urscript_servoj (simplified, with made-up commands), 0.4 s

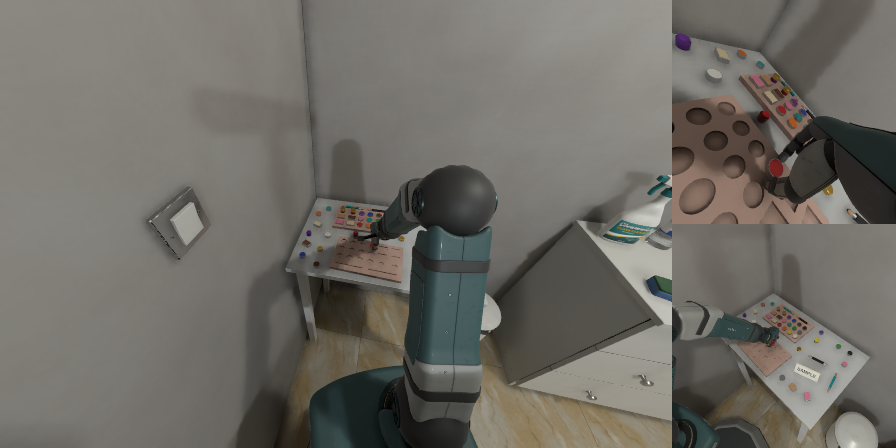R joints 10 25 119 -2 0, 583 -78 28, 0 0 -100, 98 -18 0, 15, tips 15 26 124, 15 67 125, 6 45 63. Torso joints 530. Base. Camera 22 160 687, 72 -11 -68, -15 -99 0
servoj([0.1769, 0.4437, 2.0832, -0.0358, -0.0009])
rq_move(215)
set_thumb([0.015, 0.026, 0.124])
set_index([0.015, 0.067, 0.125])
set_middle([0.006, 0.045, 0.063])
set_torso([0.530])
set_base([0.000, 0.000, 0.0000])

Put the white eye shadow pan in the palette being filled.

servoj([0.1763, 0.4177, 2.0799, -0.0065, -0.0006])
rq_move(200)
set_thumb([0.015, 0.021, 0.124])
set_index([0.015, 0.071, 0.125])
set_middle([0.006, 0.043, 0.073])
